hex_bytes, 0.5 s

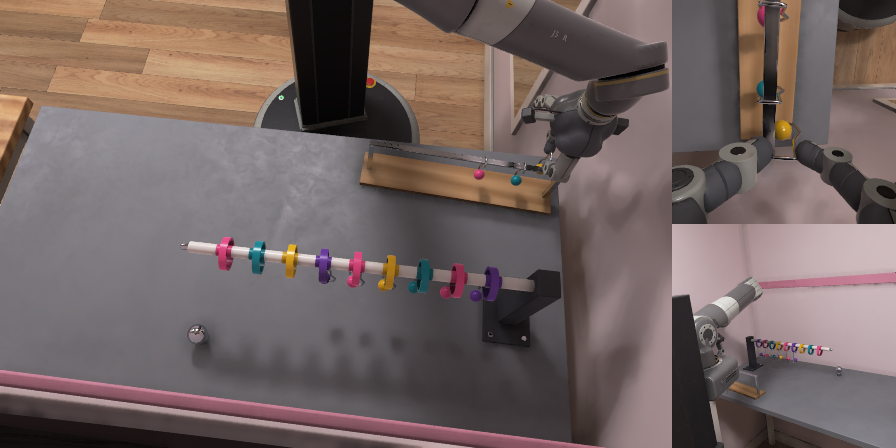R 408 834 483, 1 100 10, 18 -10 98, 17, tips 0 -21 175, 30 108 168, 0 20 178, -30 107 170. Base. Camera 1784, 0 92 38, 100 0 0

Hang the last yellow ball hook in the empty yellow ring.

94F7F64557D381C772FBC800800800800780846800800800800782838800800800
